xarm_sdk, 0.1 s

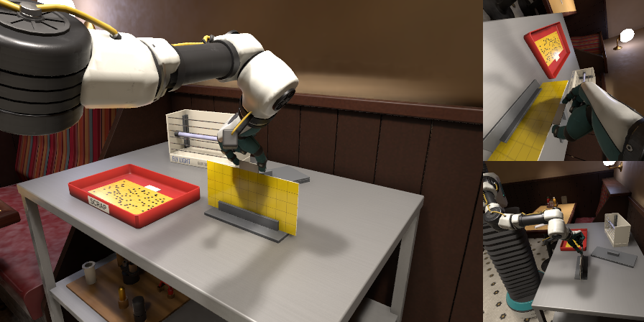R 452 -614 135, 47 -22 -86, 44 90 1, 32, tips 15 14 124, 15 79 126, 6 44 74, -10 40 66, -22 39 59. Base. Camera -201 -737 367, 93 19 -32, 20 -98 -2
arm.set_servo_cartesian([452.3, -614.2, 135.4, 179.2, 31.0, 153.6])
arm.set_gripper_position(286)
arm.move_thumb(14.7, 13.9, 124.5)
arm.move_index(14.8, 78.8, 125.7)
arm.move_middle(6.2, 43.7, 74.2)
arm.move_ring(-9.7, 40.1, 65.8)
arm.move_little(-21.5, 38.8, 59.4)
base.move(0.0, 0.0, 0.0)

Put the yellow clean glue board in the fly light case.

arm.set_servo_cartesian([452.3, -614.1, 135.3, 179.2, 30.9, 153.6])
arm.set_gripper_position(258)
arm.move_thumb(14.6, 13.2, 124.5)
arm.move_index(14.8, 76.8, 125.8)
arm.move_middle(6.2, 43.8, 73.8)
arm.move_ring(-9.8, 40.2, 65.3)
arm.move_little(-21.3, 38.8, 59.4)
base.move(0.0, 0.1, 0.0)
